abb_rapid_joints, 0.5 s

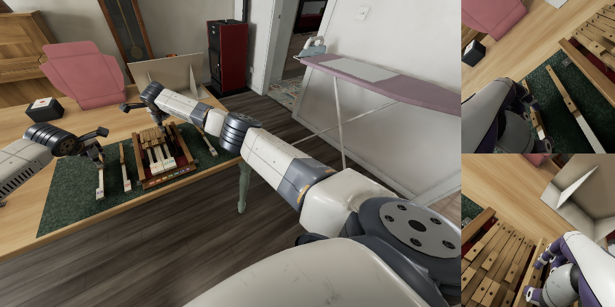R joints 78 4 -65 41 41 -65 38, 790 -57 855, 2 0 -100, 100 -2 2, 17, tips 15 24 124, 15 66 125, 7 45 62, -10 43 56, -21 42 54. L joints 78 34 -81 75 54 -62 46, 722 188 834, 2 0 -100, -100 2 -2, 28, tips 15 -17 124, 15 -76 125, 6 -43 74, -10 -40 66, -22 -39 59. Torso joints 588. Base. Camera 120 -40 1300, 60 -34 -72, -49 -87 0
T_ROB_R: MoveAbsJ [77.7,3.8,-64.7,41.0,41.1,-65.0,38.2], vmax, fine, tool0;
T_ROB_R: g_MoveTo 16.6;
T_ROB_R: Set_thumb [15.0,24.0,124.4];
T_ROB_R: Set_index [15.0,66.1,125.5];
T_ROB_R: Set_middle [6.7,45.2,62.2];
T_ROB_R: Set_ring [-9.7,43.2,56.4];
T_ROB_R: Set_little [-21.1,41.8,53.9];
T_ROB_L: MoveAbsJ [78.3,33.7,-81.0,74.9,53.7,-61.5,46.3], vmax, fine, tool0;
T_ROB_L: g_MoveTo 27.7;
T_ROB_L: Set_thumb [14.8,-17.3,123.8];
T_ROB_L: Set_index [15.0,-76.5,125.2];
T_ROB_L: Set_middle [6.5,-43.4,74.1];
T_ROB_L: Set_ring [-10.2,-40.4,66.0];
T_ROB_L: Set_little [-21.6,-39.3,59.3];
Set_torso [587.6];
Set_base [0.0,0.0,0.0];

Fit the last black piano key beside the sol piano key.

T_ROB_R: MoveAbsJ [77.6,2.8,-64.5,38.5,41.7,-64.1,36.4], vmax, fine, tool0;
T_ROB_R: g_MoveTo 1.2;
T_ROB_R: Set_thumb [15.7,34.8,122.6];
T_ROB_R: Set_index [16.9,55.5,123.1];
T_ROB_R: Set_ring [-9.9,42.5,55.7];
T_ROB_R: Set_little [-20.3,41.8,54.9];
T_ROB_L: g_MoveTo 27.5;
T_ROB_L: Set_thumb [14.6,-17.5,123.8];
T_ROB_L: Set_index [15.0,-76.3,125.2];
T_ROB_L: Set_middle [6.5,-43.6,73.7];
T_ROB_L: Set_ring [-10.3,-40.3,65.9];
T_ROB_L: Set_little [-20.8,-39.7,58.6];
Set_base [0.0,0.1,0.0];
